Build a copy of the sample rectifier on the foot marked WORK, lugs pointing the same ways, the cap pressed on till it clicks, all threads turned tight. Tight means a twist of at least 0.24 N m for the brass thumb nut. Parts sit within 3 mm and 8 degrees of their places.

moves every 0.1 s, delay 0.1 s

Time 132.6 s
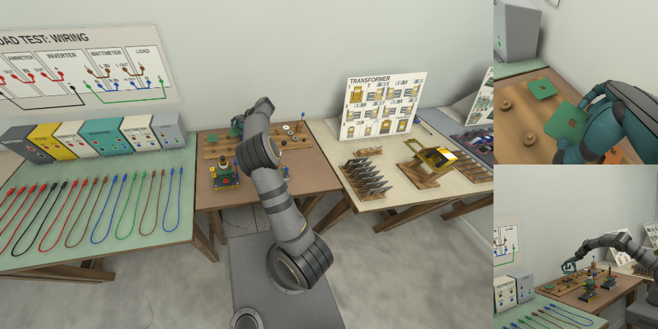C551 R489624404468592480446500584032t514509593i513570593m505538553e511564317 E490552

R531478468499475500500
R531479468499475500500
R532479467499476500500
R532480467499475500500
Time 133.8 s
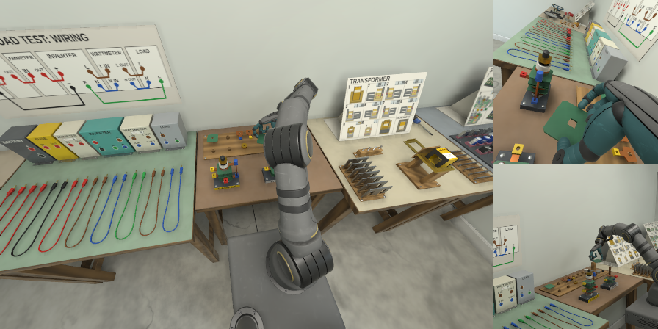C551 R522605370493592462401500517032t514509593i513570593m505538553e526554313 E490552

R530493471500478499500e516492492
R524499477500480499500e512495495
R516505485499483499500e508498499
R510508491499487500500e503501502
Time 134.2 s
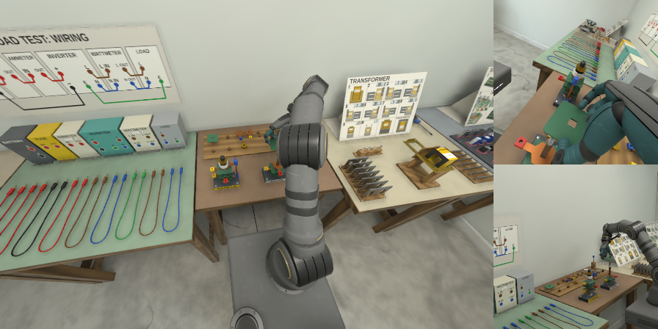C551 R532603361503592462400500492032t514509593i513570593m505538553e530552311 E490552

R505507496t499506499i501494498
hold
hold
hold
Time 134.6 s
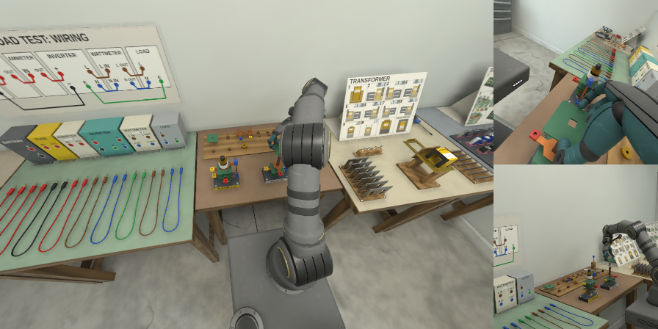C551 R534605359506592462401500483032t513509592i513570593m505538553e530553312 E490552

hold
hold
R500500500
R499501500
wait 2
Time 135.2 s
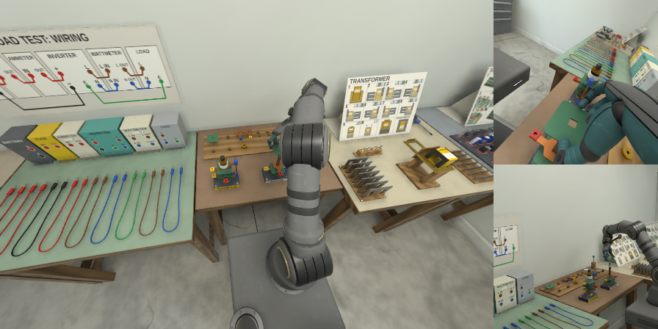C551 R533605359506592461401500484032t513509592i513570593m505538553e530553312 E490552

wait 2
R501501501
R502504501
R502509501
R501514500
